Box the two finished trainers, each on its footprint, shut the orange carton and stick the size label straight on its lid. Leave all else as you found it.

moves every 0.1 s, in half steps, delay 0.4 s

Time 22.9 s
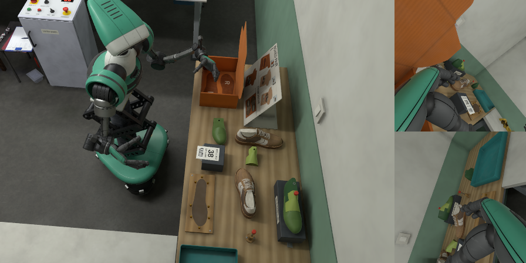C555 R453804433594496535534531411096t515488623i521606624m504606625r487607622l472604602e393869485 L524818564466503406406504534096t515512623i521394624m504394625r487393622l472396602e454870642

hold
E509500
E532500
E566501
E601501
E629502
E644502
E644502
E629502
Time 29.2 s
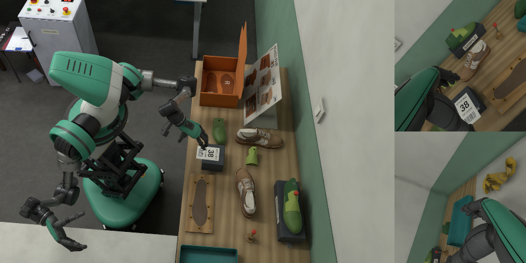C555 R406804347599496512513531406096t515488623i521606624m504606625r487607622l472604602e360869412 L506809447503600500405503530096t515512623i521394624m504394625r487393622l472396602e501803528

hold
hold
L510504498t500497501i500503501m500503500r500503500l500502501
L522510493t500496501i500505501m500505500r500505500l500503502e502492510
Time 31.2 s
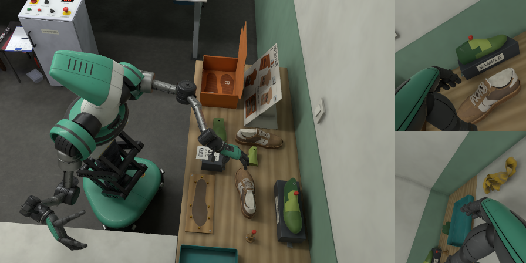C555 R406804347599496512512531406096t515488623i521606624m504606625r487607622l472604602e360869412 L560833427521595478402521498086t515503624i521403625m504403625r488402622l472403606e498809517

L514508491
L504502496498498498500
hold
hold
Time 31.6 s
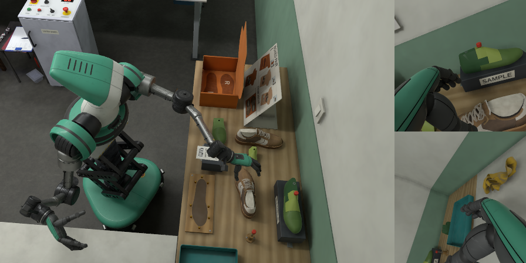C555 R406804347599496512512531406096t515488623i521606624m504606625r487607622l472604602e360869412 L573839421531590471405527483086t515504624i521403625m504403625r488402622l472403606e494810507

hold
L500506498t500494500i500506500m500505500r500505500l500505502
L500516496
L500530492t500494500i500506500m500505500r500505500l500505502
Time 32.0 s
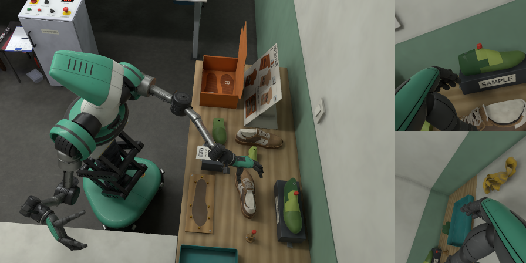C555 R406804347599496512513531406096t515488623i521606624m504606625r487607622l472604602e360869412 L574839420533590470406529482086t515504624i521403625m504403625r488402622l472403606e493810506

L502540490500502500500t500494500i500506500m500505500r500505500l500506501
L502548488t500494500i500506500m500505500r500505500l500504500
L502552488t500494500i500506500m500505500r500505500l500503500
L500554488t500495500i500506500m500505500r500505500l499499499
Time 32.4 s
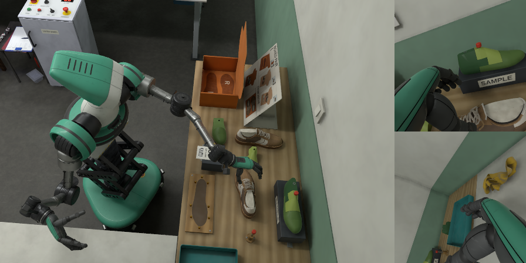C555 R406804347599496512513531406096t515488623i521606624m504606625r487607622l472604602e360869412 L574843419533590470406529482074t515498624i521409625m504408625r488407622l473410609e493812504

L500552490t500495500i500505500m500505500r500505500l499497498
L500550490t500495500i500505500m500505500r500505500l499497498
L500544490t500496500i500505500m500505500r500505500l499493498
L500534494t500496500i500505500m500505500r500505500l499492498
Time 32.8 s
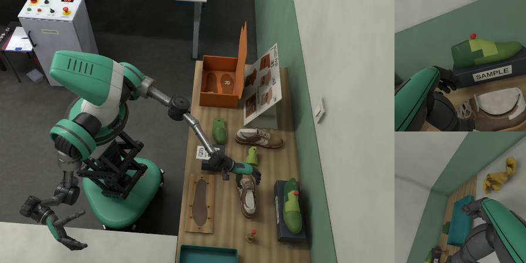C555 R406804347599496512512531406096t515488623i521606624m504606625r487607622l472604602e360869412 L575852417533590470406528483062t515492624i521416625m504413625r488413621l474417611e490815500

L500522496t500496500i500505500m500505500r500505500
L500510498t500501500i500505500m500505500r499500500
L498508498500500500500t500493500i500503500m500502500r500501500
L500508498t501476496i500511498m500506499r500503500l500501500
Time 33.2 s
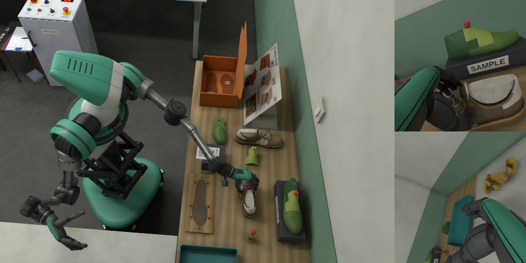C555 R406804347599496512512531406096t515488623i521606624m504606625r487607622l472604602e360869412 L575862415533590470406528482051t515487624i521422625m504419625r488418621l473414610e486818495

Lt503460488i499519495m500510497r500506500
Lt504456485i499523494m500512497r500507499l500502501
Lt504457484i499524493m500514496r500507499l500503501
Li500525494m500515497r501508499
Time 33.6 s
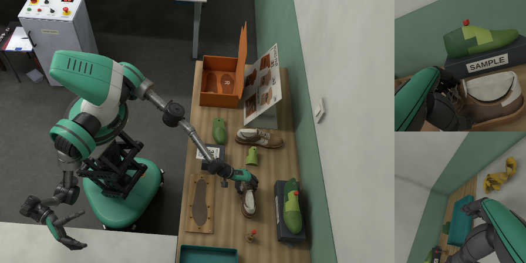C555 R406804348599496512513531406096t515488623i521606624m504606625r487607622l472604602e360869412 L575862415533589470406529483048t515485624i521424625m504421625r488418621l473410609e485818494

Lt505458484i500526493m500515497l500501500
Lm501515497r501507500
L500500500
L500490502t504458483m500512497r500506500l500501500
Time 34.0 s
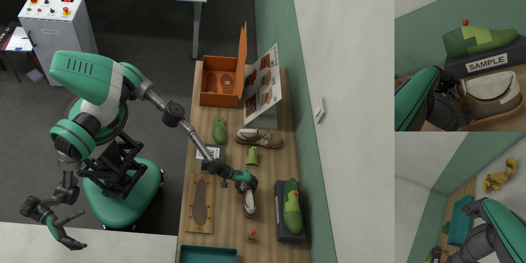C555 R406804348599496512513531406096t515488623i521606624m504606625r487607622l472604602e360869412 L575862415533589470406529483039t515480624i521427625m504424624r487421621l473413610e485818494

L500474502
L500454502t504457481i499525492m500514496r500507499
L500430504e519470519
L498414506e519462521
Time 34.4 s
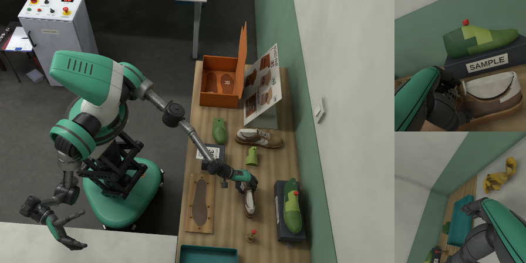C555 R406804347599496512513531406096t515488623i521606624m504606625r487607622l472604602e360869412 L575862415534589470406530483034t516478624i521431625m504427624r488424621l473413610e485818494

L500406506t504457481r500506499l500501500e517460519
L500406506e513462515
L495410514e517468525
L485412521500504500500e526472545
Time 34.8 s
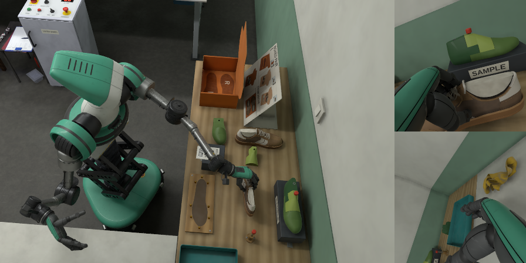C555 R406803347599496512513531406096t515488623i521606624m504606625r487607622l472604602e360869412 L575851416533589470406529482030t516476624i522433625m504430624r488427621l473415610e488813498

L471422535500506500500
L456434550500508500500m500512497r501506499
L439446564500510500500
L427460575500512502500
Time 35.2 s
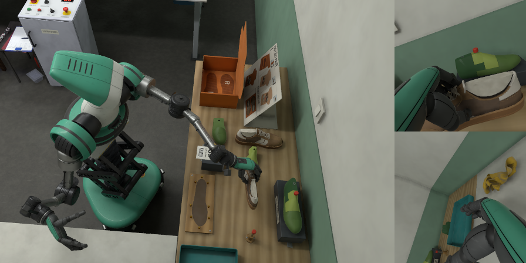C555 R407804347599496512513531406096t515488623i521606624m504606625r487607622l472604602e360869412 L574833418533589470406529483029t516475624i522433625m504430624r487427621l473416610e492807503

L417472583500512502500e519508619
L412482585500512502500e509508618
L410492584500514500500e501508612
L409502582502514502500t502458481r500506499e494510606
